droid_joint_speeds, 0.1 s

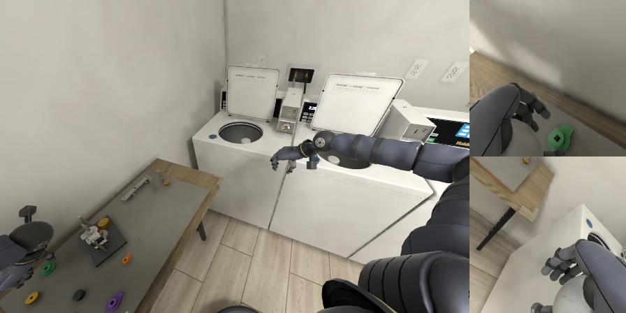R joints 102 80 -118 100 104 -36 -35, 518 -398 1014, 11 -7 -99, 73 68 3, 39, tips 15 19 125, 21 74 126, 4 74 125, -12 74 122, -28 76 110. L joints 74 65 -102 94 47 -87 153, 495 507 918, 25 8 -96, 31 -95 0, 29, tips 15 -16 124, 15 -77 125, 6 -43 74, -10 -40 66, -22 -39 59. Torso joints 788. Base. Camera 129 -30 1509, 71 -27 -65, -35 -94 0

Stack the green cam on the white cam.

[0.00, 0.01, 0.00, 0.01, 0.00, 0.00, -0.01, 0.59, 0.000, 0.000, 0.000, 0.000, 0.000, 0.000, 0.000, 0.000, 0.000, 0.000, 0.000, 0.000, 0.000, 0.000, 0.000, -0.13, -0.06, -0.02, -0.10, -0.06, 0.12, 0.07, 0.70, 0.000, 0.000, 0.000, 0.000, 0.000, 0.000, 0.000, 0.000, 0.000, 0.000, 0.000, 0.000, 0.000, 0.000, 0.000, 0.000, 0.000, 0.000, 0.00]
